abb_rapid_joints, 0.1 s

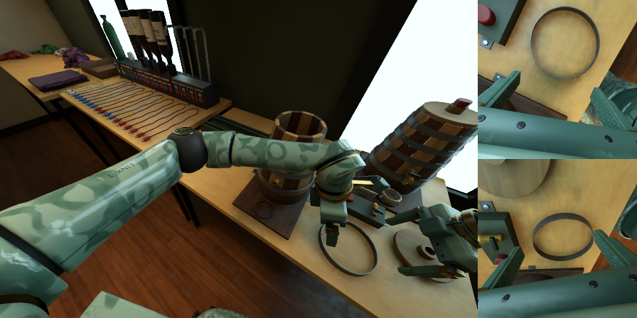R joints 88 83 -88 122 -107 80 -71, 408 -324 95, 4 32 -95, -99 10 -1, 107. L joints 90 -5 -88 84 -125 88 148, 427 -168 100, -3 -32 -95, -100 9 1, 107. Torso joints 239. Base. Head 15 45. Camera 188 20 515, 68 18 -71, 25 -97 0
T_ROB_R: MoveAbsJ [88.2,83.0,-87.7,122.0,-107.1,80.1,-71.2], vmax, fine, tool0;
T_ROB_R: g_MoveTo 106.7;
T_ROB_L: MoveAbsJ [90.2,-5.0,-87.7,84.1,-125.4,87.6,147.8], vmax, fine, tool0;
T_ROB_L: g_MoveTo 106.6;
Set_torso [239.0];
Set_base [0.0,0.0,0.0];
Set_head [14.6,45.2];

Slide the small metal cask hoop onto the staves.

T_ROB_R: MoveAbsJ [82.8,81.5,-90.1,120.1,-108.8,72.3,-69.2], vmax, fine, tool0;
T_ROB_L: MoveAbsJ [85.2,-6.1,-90.5,81.1,-128.2,83.3,148.1], vmax, fine, tool0;
Set_base [0.1,-0.1,0.0];
